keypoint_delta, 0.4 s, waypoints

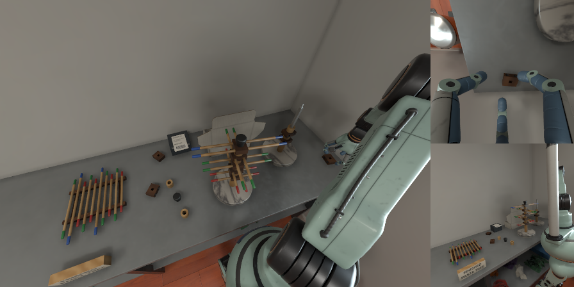R 584 630 446, 10 99 10, 17 -12 98, 62, tips 0 -39 147, 34 19 147, -34 19 147. Base. Head -22 50. Camera 766, 0 77 64, 100 0 0

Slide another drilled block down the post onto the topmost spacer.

R589582536500500497444504497t500500500i500500500m500500500 B500500500
